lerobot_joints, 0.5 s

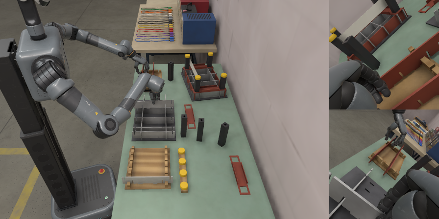R joints 30 31 -38 100 62 -68 -30, 543 -35 136, 0 1 -100, 25 97 1, 0, tips 17 38 123, 24 53 126, 6 54 124, -13 53 121. L joints 19 70 -43 94 61 -32 11, 579 381 84, 0 0 -100, -95 32 0, 30, tips 17 -24 124, 26 -70 125, 6 -70 125, -15 -70 121. Torso joints 785. Base. Camera 239 -1153 1044, 24 73 -64, 95 -32 -1
{"right_j1.pos": 30.1, "right_j2.pos": 31.4, "right_j3.pos": -38.3, "right_j4.pos": 99.8, "right_j5.pos": 62.1, "right_j6.pos": -67.9, "right_j7.pos": -29.5, "right_grip.pos": 0, "right_thumb_x.pos": 16.6, "right_thumb_y.pos": 38.2, "right_thumb_z.pos": 123.5, "right_index_x.pos": 24.0, "right_index_y.pos": 52.7, "right_index_z.pos": 125.6, "right_middle_x.pos": 5.6, "right_middle_y.pos": 53.5, "right_middle_z.pos": 123.9, "right_ring_x.pos": -13.1, "right_ring_y.pos": 52.7, "right_ring_z.pos": 121.1, "left_j1.pos": 19.0, "left_j2.pos": 69.5, "left_j3.pos": -43.4, "left_j4.pos": 94.3, "left_j5.pos": 61.2, "left_j6.pos": -31.7, "left_j7.pos": 10.8, "left_grip.pos": 31, "left_thumb_x.pos": 17.0, "left_thumb_y.pos": -23.6, "left_thumb_z.pos": 123.7, "left_index_x.pos": 25.6, "left_index_y.pos": -69.8, "left_index_z.pos": 124.8, "left_middle_x.pos": 5.6, "left_middle_y.pos": -69.7, "left_middle_z.pos": 124.7, "left_ring_x.pos": -14.7, "left_ring_y.pos": -70.1, "left_ring_z.pos": 120.5, "t1.pos": 784.9, "forward.pos": 0.0, "left.pos": 0.0, "turn_left.pos": 0.0}

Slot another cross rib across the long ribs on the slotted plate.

{"right_j1.pos": 42.5, "right_j2.pos": 16.6, "right_j3.pos": -44.6, "right_j4.pos": 80.6, "right_j5.pos": 58.9, "right_j6.pos": -63.4, "right_j7.pos": -28.1, "right_grip.pos": 0, "right_thumb_x.pos": 19.8, "right_thumb_y.pos": 64.6, "right_thumb_z.pos": 111.6, "right_index_x.pos": 22.0, "right_index_y.pos": 34.8, "right_index_z.pos": 117.6, "right_middle_x.pos": 5.6, "right_middle_y.pos": 50.1, "right_middle_z.pos": 122.5, "right_ring_x.pos": -13.0, "right_ring_y.pos": 48.5, "right_ring_z.pos": 118.9, "left_j1.pos": 18.8, "left_j2.pos": 69.7, "left_j3.pos": -43.3, "left_j4.pos": 94.6, "left_j5.pos": 61.0, "left_j6.pos": -31.7, "left_j7.pos": 11.0, "left_grip.pos": 31, "left_thumb_x.pos": 17.0, "left_thumb_y.pos": -23.4, "left_thumb_z.pos": 123.7, "left_index_x.pos": 25.6, "left_index_y.pos": -70.5, "left_index_z.pos": 124.8, "left_middle_x.pos": 5.6, "left_middle_y.pos": -69.8, "left_middle_z.pos": 124.7, "left_ring_x.pos": -14.8, "left_ring_y.pos": -70.2, "left_ring_z.pos": 120.5, "t1.pos": 785.1, "forward.pos": 0.0, "left.pos": 0.0, "turn_left.pos": 0.0}
